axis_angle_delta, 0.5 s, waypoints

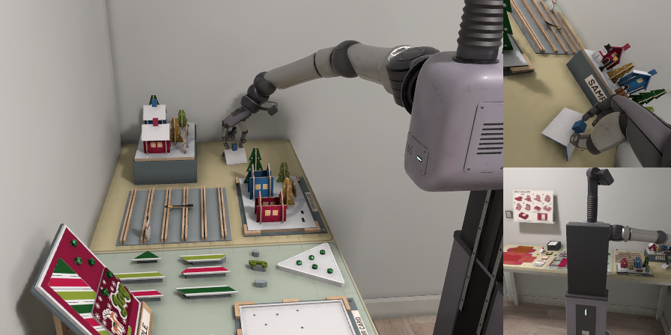R 396 -607 45, 0 0 -100, 98 18 0, 16, tips 13 19 105, 13 60 105, 5 37 63, -9 34 56. Base. Camera 488 745 614, -10 -90 -43, -99 10 1

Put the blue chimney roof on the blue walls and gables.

position: 0.0 0.0 0.1; gripper: 0.8; thumb: 0.0 0.6 0.0; index: 0.0 -0.4 0.0; middle: 0.0 0.0 0.0; ring: 0.0 0.0 0.0
